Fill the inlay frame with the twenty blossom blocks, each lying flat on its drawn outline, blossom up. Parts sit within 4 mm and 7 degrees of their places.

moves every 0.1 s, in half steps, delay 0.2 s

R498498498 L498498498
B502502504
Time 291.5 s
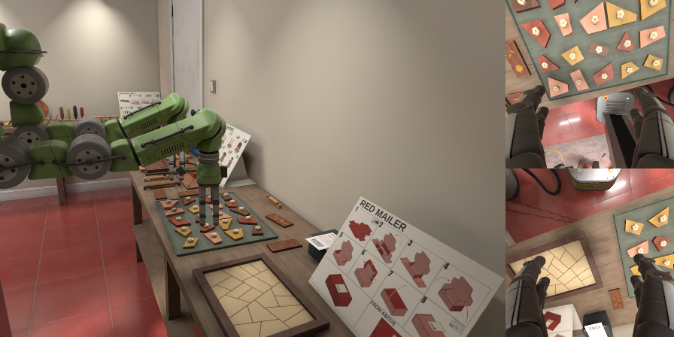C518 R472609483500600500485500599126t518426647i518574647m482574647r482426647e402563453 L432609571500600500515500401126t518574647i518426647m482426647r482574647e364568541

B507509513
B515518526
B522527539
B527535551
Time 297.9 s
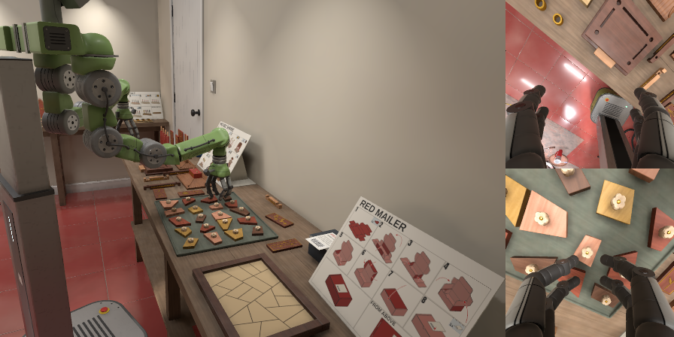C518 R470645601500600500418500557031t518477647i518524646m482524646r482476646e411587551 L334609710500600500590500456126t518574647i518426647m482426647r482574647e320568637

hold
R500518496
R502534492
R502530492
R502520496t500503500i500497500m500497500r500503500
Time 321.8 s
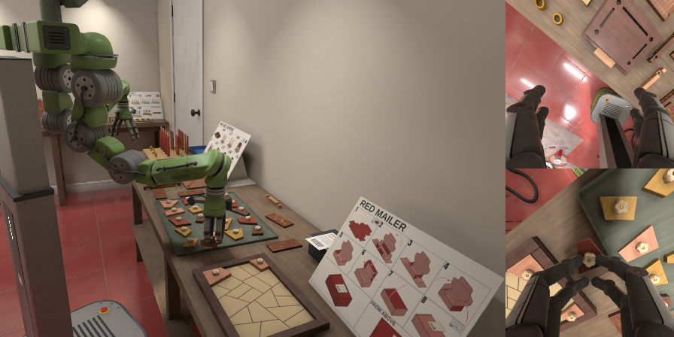C518 R477642492499600501528499596016t518484647i518516646m482510644r482491644e406590517 L334609710500600500590500456126t518574647i518426647m482426647r482574647e320568637

R525500375496570498500
R522502379498568498500
R520504391498560500500
R517508407498552500500
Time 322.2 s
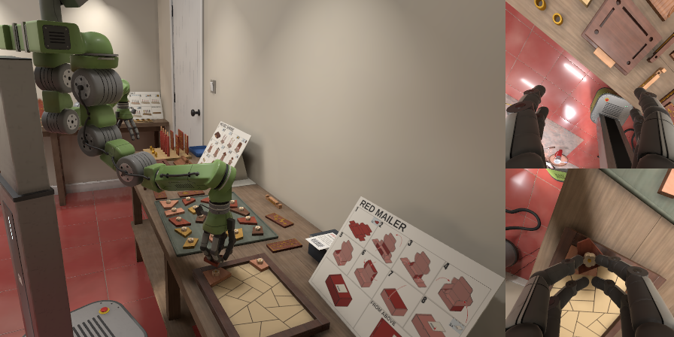C518 R482643469500600501567499574016t518484647i518516646m482510644r482491644e417587504 L334609710500600500590500456126t518574647i518426647m482426647r482574647e320568637

R512510434498538498500
R505508460498522498500
R501504484498510498500
hold
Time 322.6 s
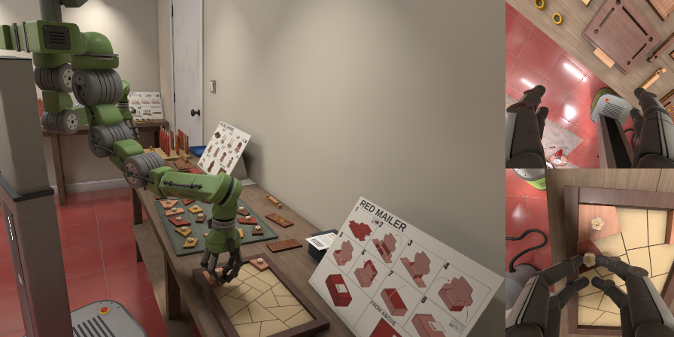C518 R486645451499600501588500547016t518484647i518516646m482510644r482491644e424584495 L334609710500600500590500456126t518574647i518426647m482426647r482574647e320568638

R498498500
hold
R500500500
R500506500498500500500
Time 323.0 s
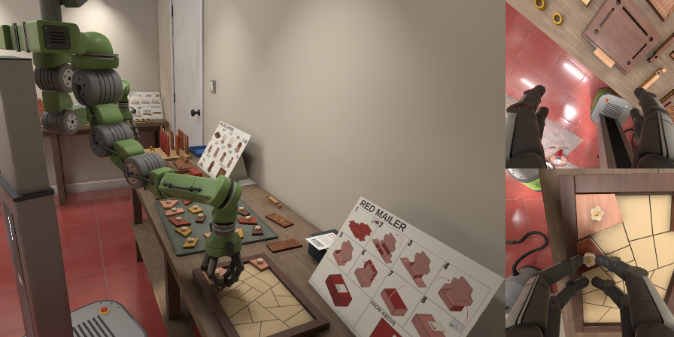C518 R486645450500600501589500545016t518484647i518516646m482510644r482491644e423584494 L334609710500600500590500456126t518574647i518426647m482426647r482574647e320568637

R500514500
R498516502
R498514500
R496514500
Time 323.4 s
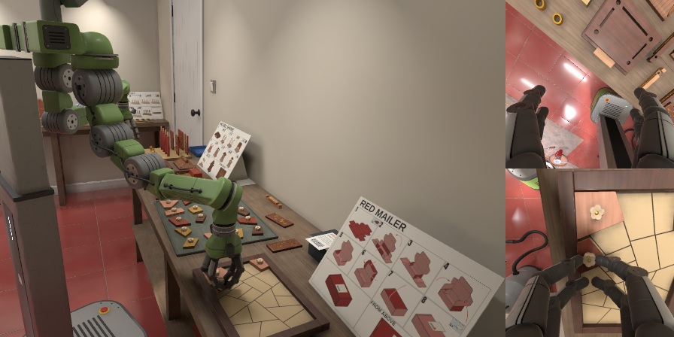C518 R486648450500600500589500545016t518484647i518516646m482510644r482491644e424585495 L334609710500600500590500456126t518574647i518426647m482426647r482574647e320568637

R496512500
R496508500
R496504500
R496502502
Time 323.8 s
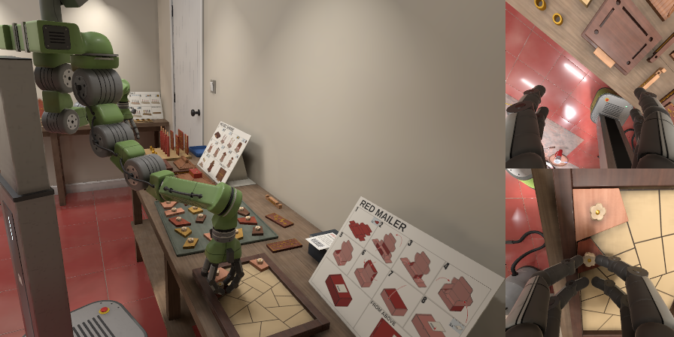C518 R486651450500600500589500545016t518484647i518516646m482510644r482491644e423586495 L334609710500600500590500456126t518574647i518426647m482426647r482574647e320568637

hold
R496500500
hold
hold
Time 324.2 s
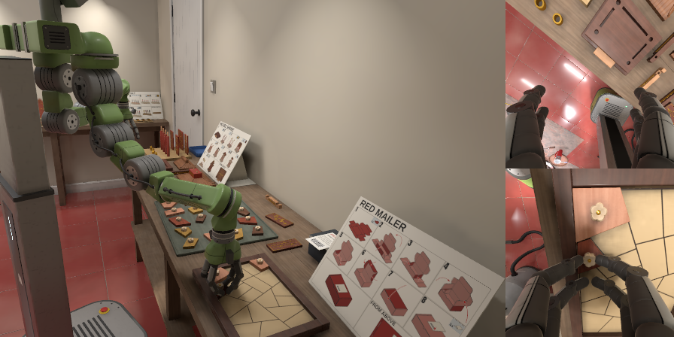C518 R486651450500600500589500545016t518484646i518516646m482510644r482491644e423586495 L334609710500600500590500456126t518574647i518426647m482426647r482574647e320568637

hold
R496500500t500503499i500494498
Rt500501500i500498500
Rt500499500i500501500m500501500r500499500
Rt500498500i500501500m500502500r500498500
Rt500498500i500502500m500503500r500497500
Rt500497500i500502500m500503500r500497500
Rt500496500i500505500m500506501r500493501
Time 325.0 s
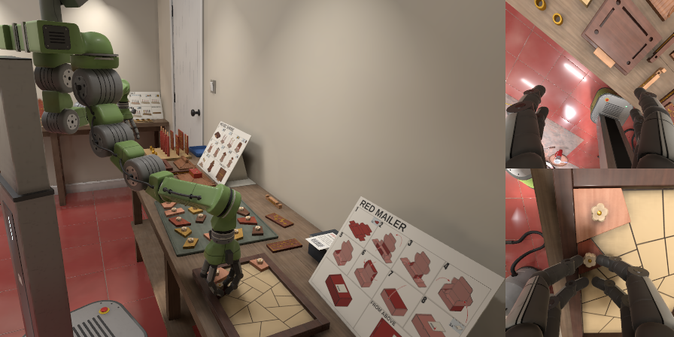C518 R485651450500600500589500545019t518482647i518518647m482511644r482489644e423586495 L334609710500600500590500456126t518574647i518426647m482426647r482574647e320568637

Ri500505500m500507502r500492502
Ri500505500m500507502r500492502
Ri500504500m500505501
Ri500503500m500504501r500497501
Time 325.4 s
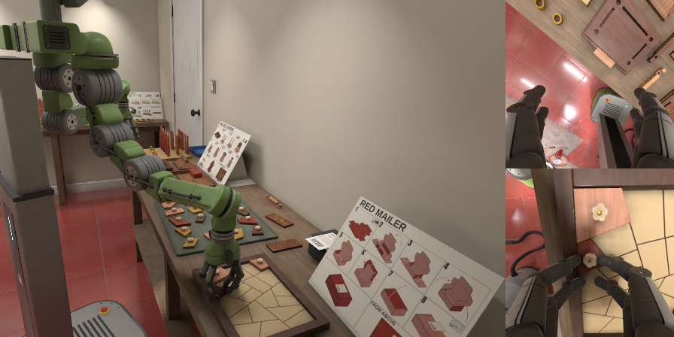C518 R485652450500600500589500545026t518479647i518521646m482517645r482483645e423586495 L334609710500600500590500456126t518574647i518426647m482426647r482574647e320568637

Rr500498500
Ri500501500
Ri500499500r500499500
Ri500498500
R498494500
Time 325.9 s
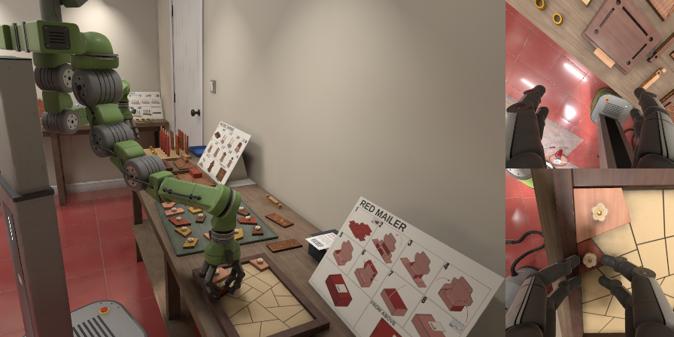C518 R485652450500600500589500545029t518478647i518524646m482522647r482479646e423586495 L334609710500600500590500456126t518574647i518426647m482426647r482574647e320568637

R498476500
R498456504t500498500i500501500m500502500r500498500
R491456528
R482466557
R473482591502498500500
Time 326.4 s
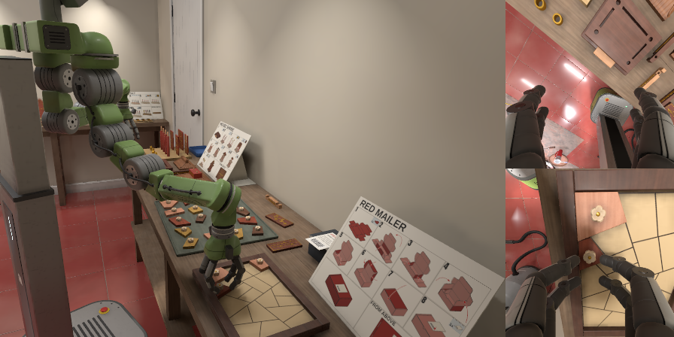C518 R485645451500600499590500545029t518478647i518523646m482522647r482478646e422586497 L334609710500600500590500456126t518574647i518426647m482426647r482574647e320568637

R468494617
R463500629500498502500
R463500631
R463500631502498502500
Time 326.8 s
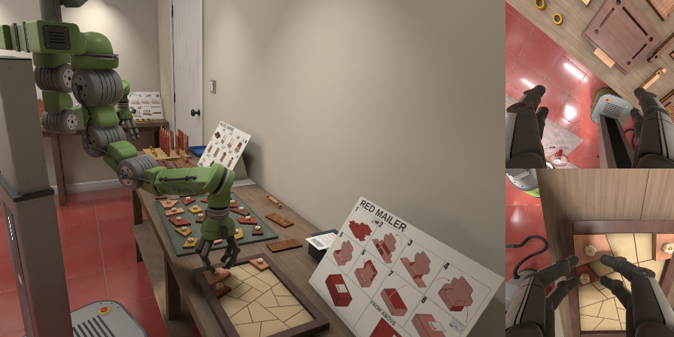C518 R478642475501600499589500546031t518476647i518524646m482523647r482477646e410592510 L334609710500600500590500456126t518574647i518426647m482426647r482574647e320568637

R463502629
R463502629504498502500
R463500629
R465500631502498500500
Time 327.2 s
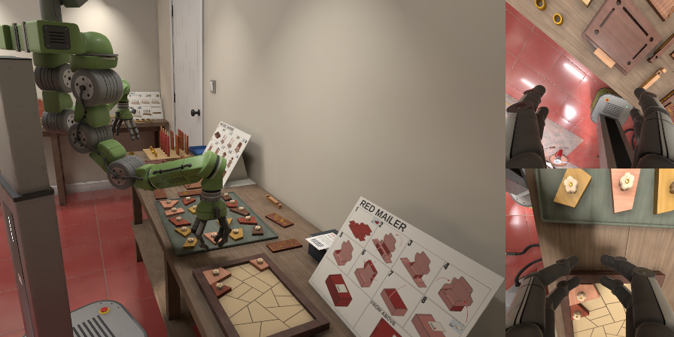C518 R472642500500600499589500546031t518476647i518524646m482523647r482477646e397596522 L334609710500600500590500456126t518574647i518426647m482426647r482574647e320568637

R465502631502496500500
R463502629
R463500629
R463500629502498502500
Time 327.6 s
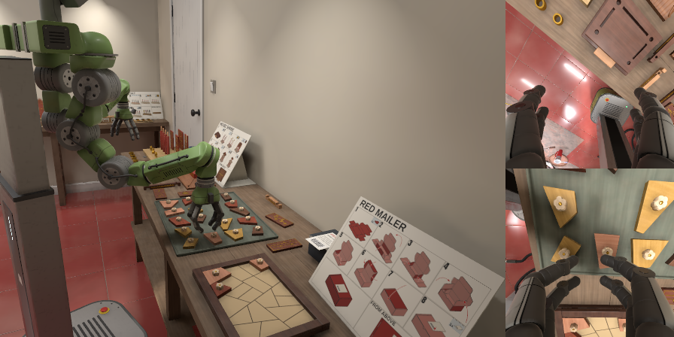C518 R463642532501600499588500548031t518476647i518524646m482523647r482477646e388598526 L334609710500600500590500456126t518574647i518426647m482426647r482574647e320568637

R463502629
R465504629504498500500
R465504629504498500500
R468510615
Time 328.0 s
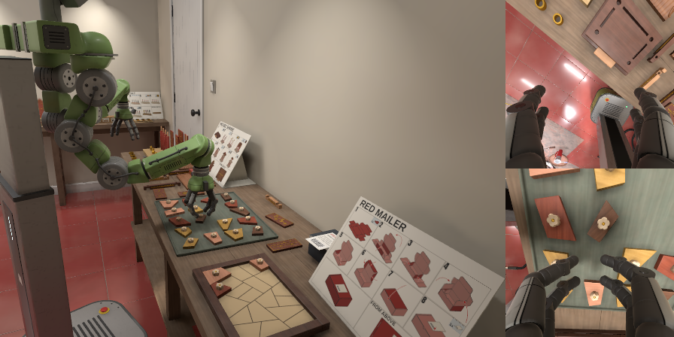C518 R456642556500600499587501549031t518476647i518524646m482523647r482477646e388600529 L334609710500600500590500456126t518574647i518426647m482426647r482574647e320568637

R472518597502498500500
R480520567
R489518540
R493510518
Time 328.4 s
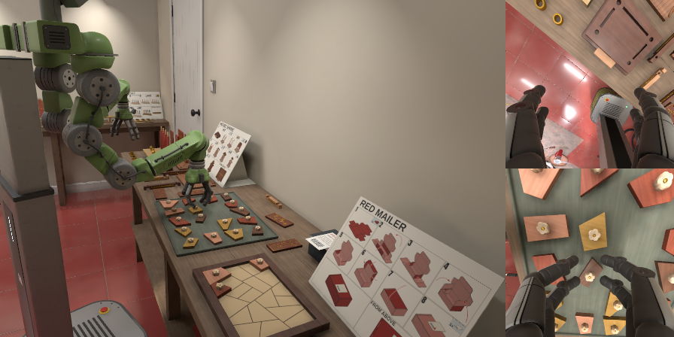C518 R450645579501600499586500550031t518476647i518524646m482523647r482477646e391602534 L334609710500600500590500456126t518574647i518426647m482426647r482574647e320568637

hold
R498500498
hold
R500500498 L500498498
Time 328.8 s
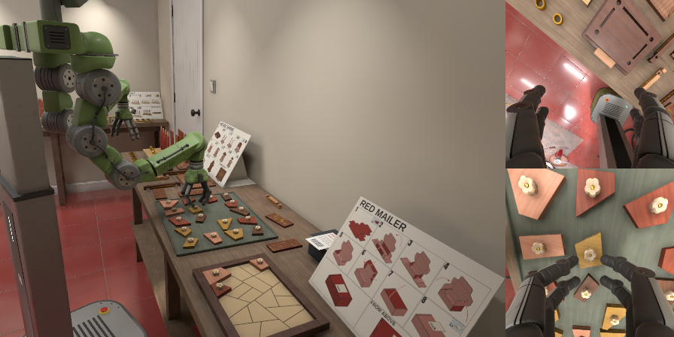C518 R449647583500600499586500550031t518476647i518524646m482523647r482477646e391603535 L334609710500600500590500456126t518574647i518426647m482426647r482574647e320568637

hold
hold
R502500496
hold
hold
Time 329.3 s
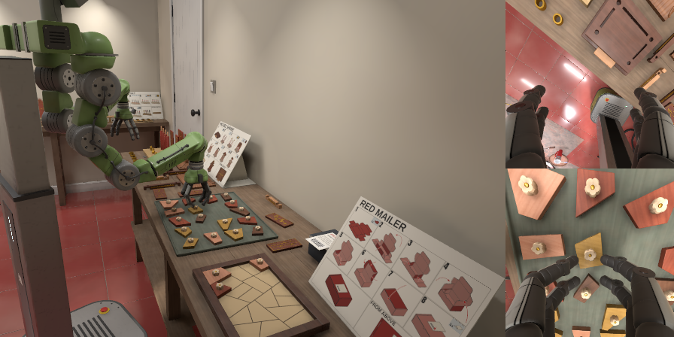C518 R449647583500600500586500550031t518476647i518524646m482523647r482477646e391603535 L334609710500600500590500456126t518574647i518426647m482426647r482574647e320568637

hold
R500510498
R500520498
R500520498
R500516498t500503500i500498500m500497500r500502500
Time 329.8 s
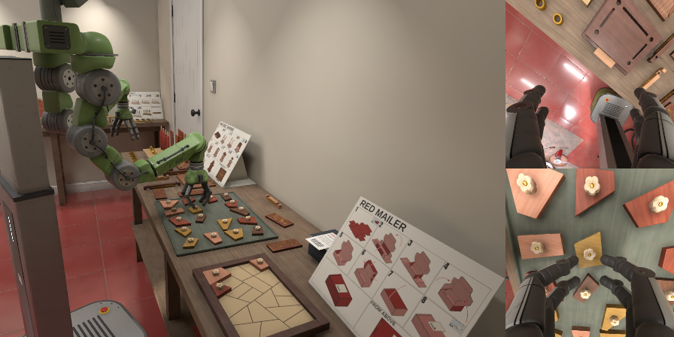C518 R449649583500600500586500550031t518476647i518524646m482523647r482477646e391603535 L334609710500600500590500456126t518574647i518426647m482426647r482574647e320568637

R500512498t500508500i500492500m500492500r500508500
R498508498t500501500i500498500m500498500r500502500
Rt500505498i500493498m500493498r500508498
Rt500504500i500497500m500497500r500503500
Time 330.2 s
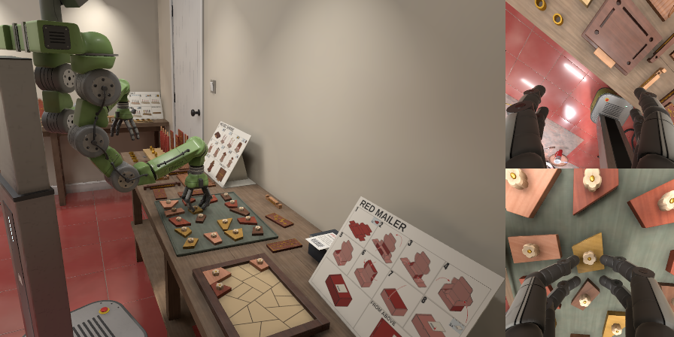C518 R449652583500600500586500550023t518481647i518520646m482520647r482480647e391604534 L334609710500600500590500456126t518574647i518426647m482426647r482574647e320568637

R500500498t500504500i500496500m500496500r500504500
Rt500500501i500501501m500497501r500503501
Rt500501500i500498500m500499500r500501500
Rt500504498i500494498m500495498r500505498
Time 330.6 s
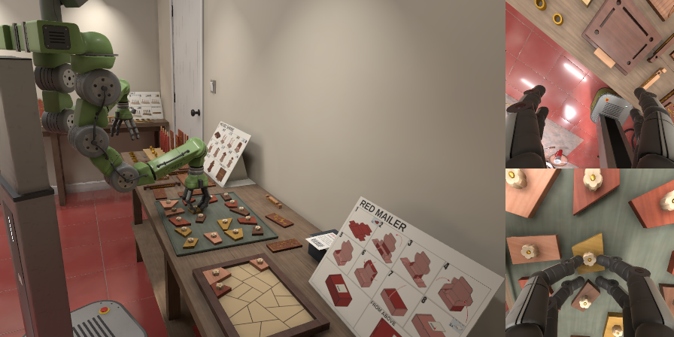C518 R449653583500600500586500550018t518484647i518518646m482516646r482484646e391604534 L334609710500600500590500456126t518574647i518426647m482426647r482574647e320568637

hold
Rt500506498i500493498m500494498r500505498
R500496498t500505499
R500476498i500493498
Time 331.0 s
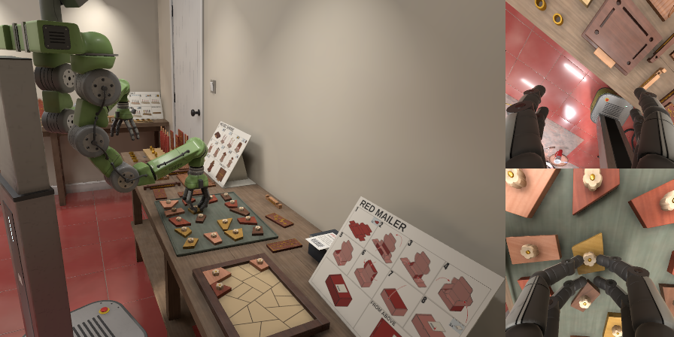C518 R449653583500600500586500550016t518484646i518517646m482511645r482489645e391604534 L334609710500600500590500456126t518574647i518426647m482426647r482574647e320568637

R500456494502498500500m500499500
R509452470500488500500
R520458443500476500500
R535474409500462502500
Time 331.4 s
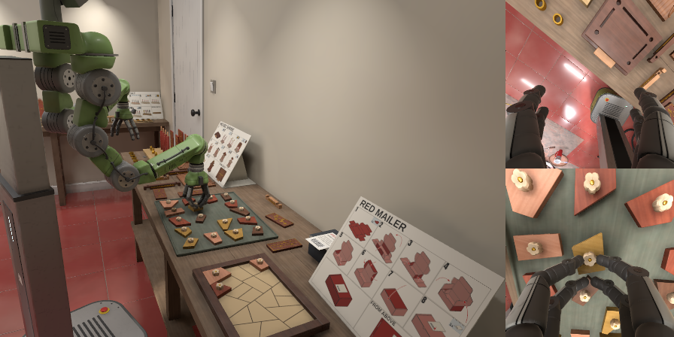C518 R450646581501600500584499554016t518485647i518517646m482508644r482491644e391602534 L334609710500600500590500456126t518574647i518426647m482426647r482574647e320568637

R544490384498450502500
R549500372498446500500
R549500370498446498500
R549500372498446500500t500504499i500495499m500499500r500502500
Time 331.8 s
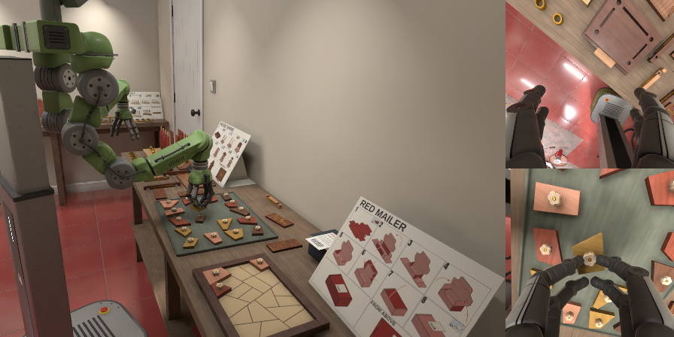C518 R457642562500600501566500576015t518485646i518516646m482508644r482491644e390599529 L334609710500600500590500456126t518574647i518426647m482426647r482574647e320568637

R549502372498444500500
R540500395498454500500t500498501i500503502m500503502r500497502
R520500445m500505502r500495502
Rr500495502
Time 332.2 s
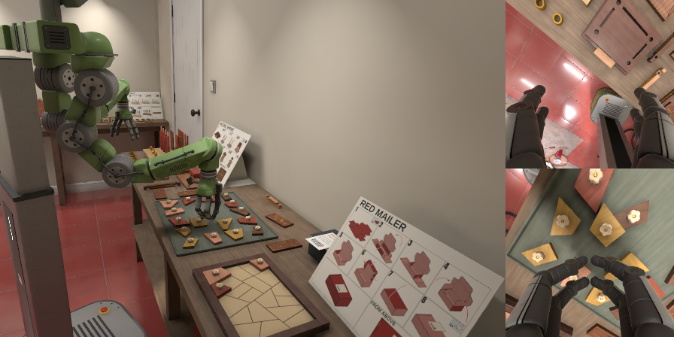C518 R468642535499600501531499595002t518491645i518509644m482508644r482492644e394596527 L334609710500600500590500456126t518574647i518426647m482426647r482574647e320568637

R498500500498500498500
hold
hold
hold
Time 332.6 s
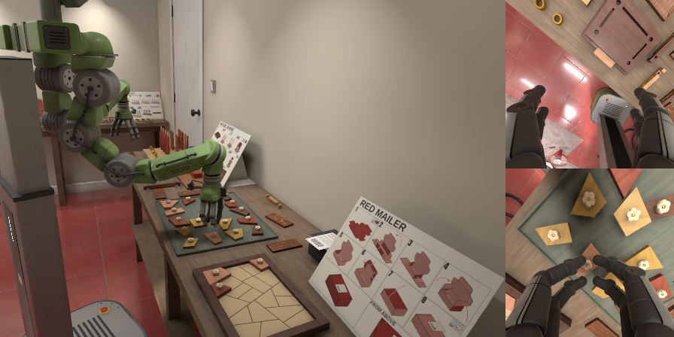C518 R470642531500600500525500597009t518487646i518513646m482512646r482487646e394596526 L334609710500600500590500456126t518574647i518426647m482426647r482574647e320568637

Rt500495500i500505500m500505500r500495500
Rt500491500i500509500m500509500r500491500
hold
hold
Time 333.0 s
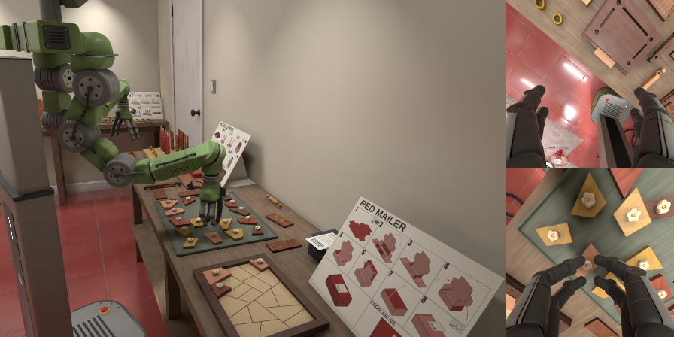C518 R470642531500600500526500597020t518481646i518518646m482518646r482482646e394596526 L334609710500600500590500456126t518574647i518426647m482426647r482574647e320568637

hold
hold
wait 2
R491498516506490500500t500498500i500502500m500502500r500498500
R481498535512478498500
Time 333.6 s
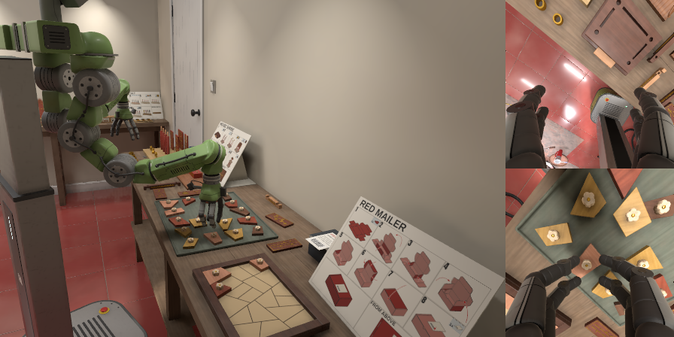C518 R470642531500600500526500597027t518479646i518522646m482521646r482478646e394596526 L334609710500600500590500456126t518574647i518426647m482426647r482574647e320568637

R470500555516466495500
R464502567520460495500
R466504567520460495500
R472506559518464493500
